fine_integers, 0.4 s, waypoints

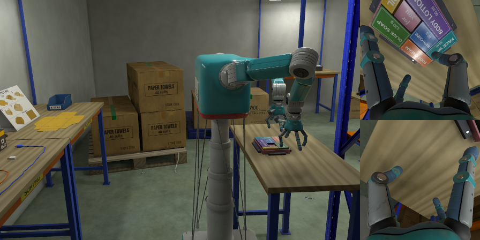R 300 -301 116, 0 -1 -100, 100 -1 1, 91, tips 0 -52 123, 94 0 111, 0 52 123, -96 0 109. L 320 7 114, 1 8 -100, -100 1 -1, 63, tips 0 39 123, 96 0 109, 0 -38 123, -94 0 110. Base. Camera -271 -1764 660, 3 96 -27, 100 -4 -3
30026,-30120,11559,22293,21988,-51,9097,0,-5242,12328,9371,0,11080,0,5195,12324,-9599,0,10881,32001,714,11438,-21661,21840,814,6342,0,3852,12271,9557,0,10918,0,-3830,12293,-9435,0,11028,0,0,0

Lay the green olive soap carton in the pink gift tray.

30026,-30114,11568,22290,21984,-56,9133,0,-5285,12331,9609,0,10835,0,5231,12322,-9599,0,10899,31168,16625,11395,-21924,22098,297,6363,0,3842,12273,9566,0,10942,0,-3922,12292,-9617,0,10857,-1,0,-2
